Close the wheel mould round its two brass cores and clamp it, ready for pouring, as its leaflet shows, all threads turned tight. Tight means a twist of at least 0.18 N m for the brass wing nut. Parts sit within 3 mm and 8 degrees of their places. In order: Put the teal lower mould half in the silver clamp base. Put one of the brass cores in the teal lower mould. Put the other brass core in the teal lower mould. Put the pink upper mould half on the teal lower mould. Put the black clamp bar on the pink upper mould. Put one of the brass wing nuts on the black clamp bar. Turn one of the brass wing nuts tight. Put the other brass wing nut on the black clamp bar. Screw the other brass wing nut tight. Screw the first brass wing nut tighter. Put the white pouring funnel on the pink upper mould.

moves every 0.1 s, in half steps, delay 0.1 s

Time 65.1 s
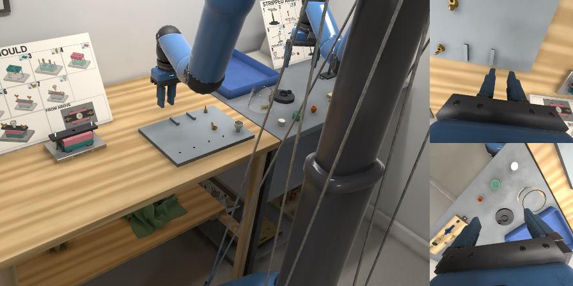C534 R592664628500600500401500484094e608625552 L482690586499600500415499448027e506623510

L591500555499560498500
L588500554502558499500
L582504551502550499500
L572508544500542500500
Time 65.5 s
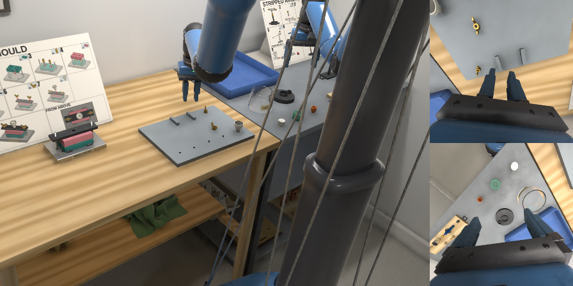C534 R592664628500600500401500484094e608625552 L501690599499600500401499489027e511619520

L557514534500532500500
L542518526501524497500
L525516514501516497500
L510512506502508499500
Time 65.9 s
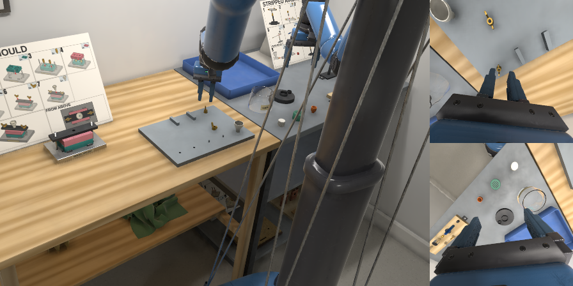C534 R592664628500600500401500484094e608625552 L511694605500600500400500510027e515614528

L503508501
hold
L500498500500500500500
hold
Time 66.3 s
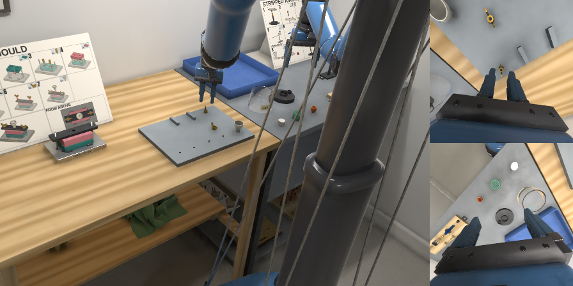C534 R592664628500600500401500484094e608625552 L512695605500600500401500511027e515614528

L500500500500498500500
L501506502500488500500
L500510504500476500500
L500514504500468500500
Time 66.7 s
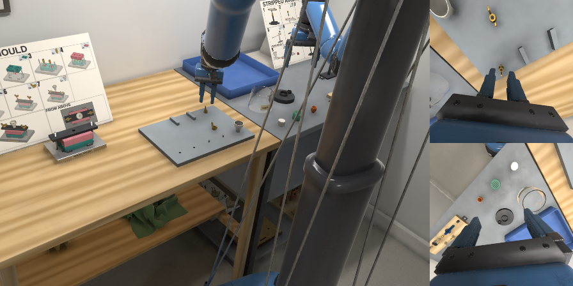C534 R592664628500600500401500484094e608625552 L512696606500600500400500501027e515613529

L500518504500466500500
L500522504500478500500
L501526502
L500522500
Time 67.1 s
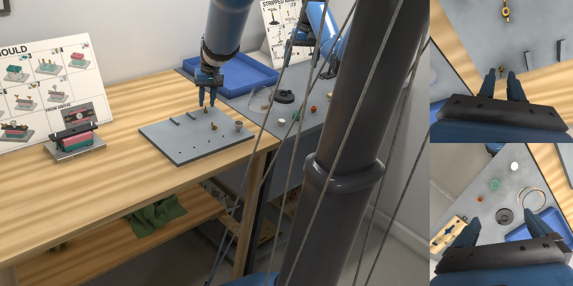C534 R592664628500600500401500484094e608625552 L512701606500600500401500485027e515610533

L500514500500500500472
hold
L500502500
L500500500
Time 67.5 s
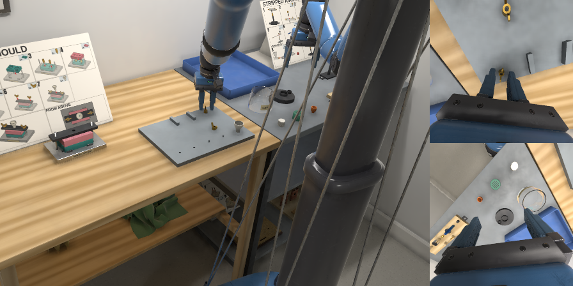C534 R592664628500600500401500484094e608625552 L512703606500600500401500485027e514609535

hold
hold
hold
hold
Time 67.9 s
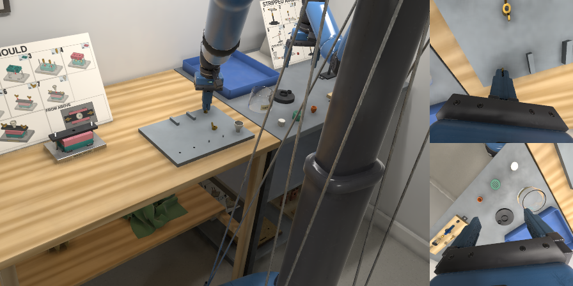C534 R592664628500600500401500484094e608625552 L512703606500600500401500485002e514609535

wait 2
L500486500
L499468498500494500500
L489448492500472500500
L473434482500446500500
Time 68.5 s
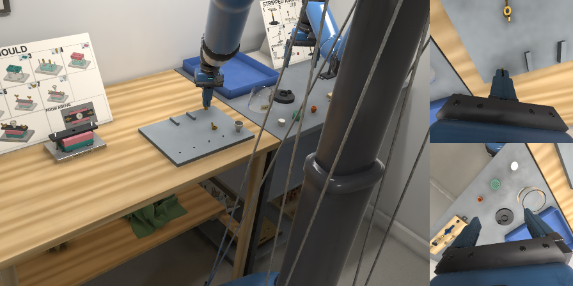C534 R592664628500600500401500484094e608625552 L511697606500600500403500476002e514613530

L449438465500426500500
L426452452500412500500
L416472449499406498500
L415486447497404499500
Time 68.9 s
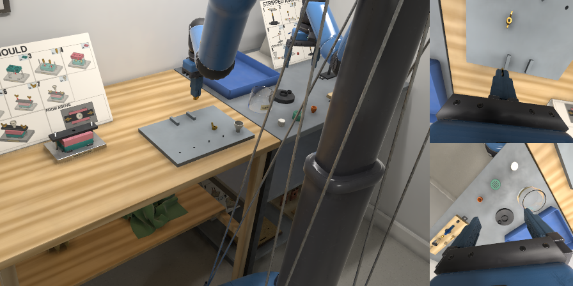C534 R592664628500600500401500484094e608625552 L497686597500600501437501423002e510620518

L417492448498404501500
L421494450498404501500
L422494452498404501500
L424494451499404503500
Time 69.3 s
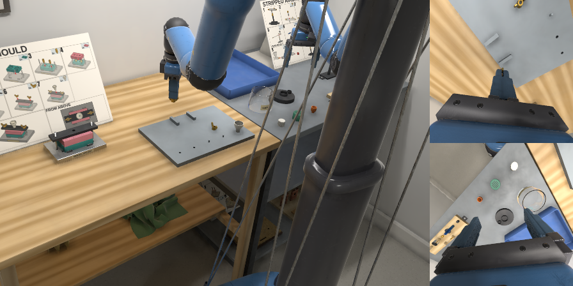C534 R592664628500600500401500484094e608625552 L479684585500600500505500400002e505623510

L424494451501404502500
L424494451500404500500
L425492453500404500500
L425492453498404501500
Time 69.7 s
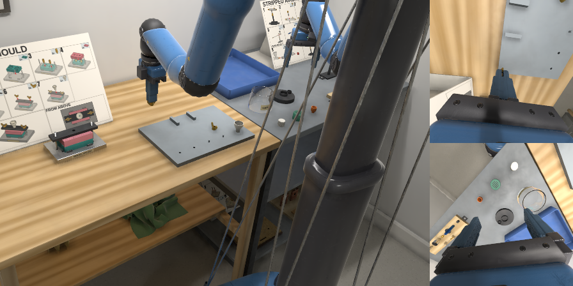C534 R592664628500600500401500484094e608625552 L462683574500600500572500431002e501624504

L424494451498406501500
L421494450500406500500
L417492448500404500500
L415492447498406501500
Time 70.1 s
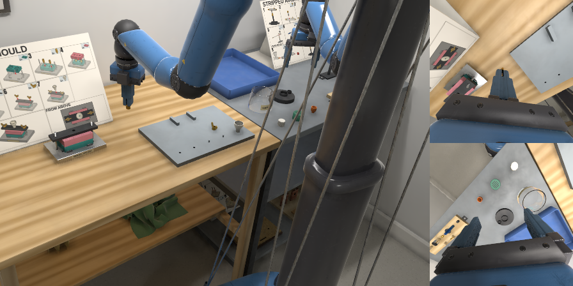C534 R592664628500600500401500484094e608625552 L444681563501600500600499497002e496624502

L418494449498416501500
L426496455499428503500
L441502463499444503500
L454504472500458500500
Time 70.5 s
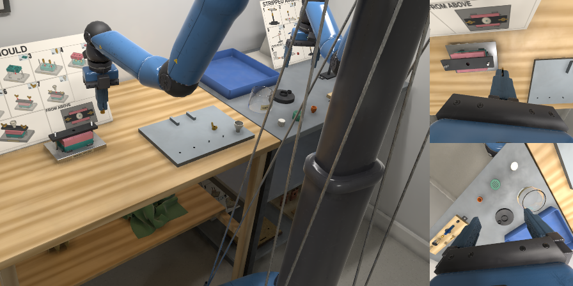C534 R592664628500600500401500484094e608625552 L428681553500600500586500551002e489622501

L470506481500472500500
L486508489498484501500
L496506496
hold
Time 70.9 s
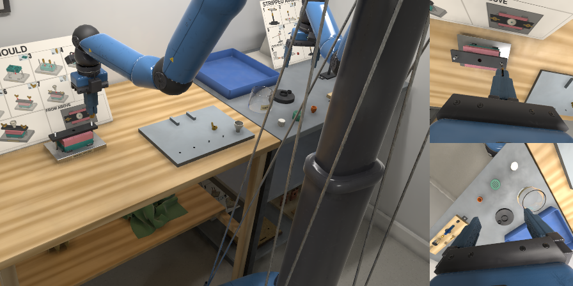C534 R592664628500600500401500484094e608625552 L424683550500600499578500563002e486621501

hold
hold
L500500500
L498504501503500501500
L496506504
